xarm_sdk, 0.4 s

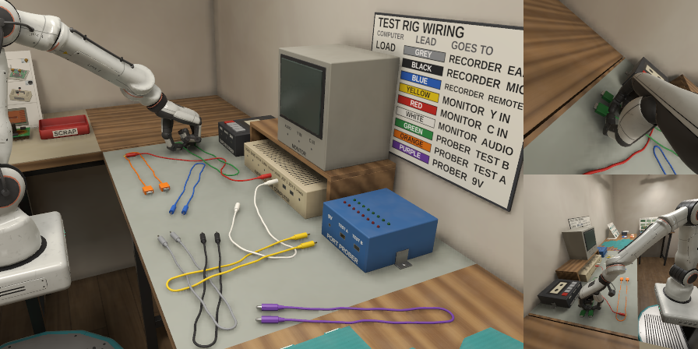R 583 277 -3, 4 7 -100, 98 19 5, 0, tips 24 56 154, 26 76 157, 9 61 100, -14 57 90, -30 56 81. Base. Camera 223 -1093 519, 39 83 -40, 90 -43 0
arm.set_servo_cartesian([583.1, 276.6, -2.6, 177.2, -3.5, 100.9])
arm.set_gripper_position(0)
arm.move_thumb(24.3, 55.7, 154.4)
arm.move_index(26.3, 76.0, 156.6)
arm.move_middle(9.4, 61.3, 100.4)
arm.move_ring(-14.1, 57.1, 90.0)
arm.move_little(-29.8, 56.3, 80.9)
base.move(0.0, 0.0, 0.0)

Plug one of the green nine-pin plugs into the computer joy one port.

arm.set_servo_cartesian([582.7, 273.8, 19.2, 177.3, -3.5, 101.0])
arm.move_thumb(25.3, 59.7, 152.4)
arm.move_index(27.3, 71.0, 154.6)
arm.move_middle(9.5, 62.5, 96.0)
arm.move_ring(-13.9, 59.2, 85.2)
arm.move_little(-29.7, 57.6, 76.6)
